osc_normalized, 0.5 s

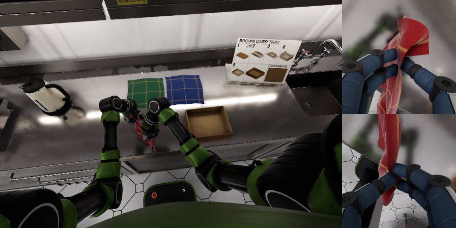R 414 46 134, 0 0 -100, 63 -78 -1, 0, tips 0 -11 143, 12 0 146, -12 1 146. L 534 142 133, 0 1 -100, 63 -78 -1, 0, tips 0 8 146, 12 -9 147, -12 -6 147. Base. Camera 99 -9 928, 48 -7 -88, -15 -99 0

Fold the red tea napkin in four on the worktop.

[0.116, -0.159, -0.181, 0.055, 0.038, 0.001, 1.00, 0.000, 0.000, 0.000, 0.000, 0.000, 0.000, 0.000, 0.000, 0.000, 0.118, -0.160, -0.177, 0.059, 0.044, -0.003, 1.00, 0.000, 0.000, 0.000, 0.000, 0.000, 0.000, 0.000, 0.000, 0.000, 0.000, 0.000, 0.000]
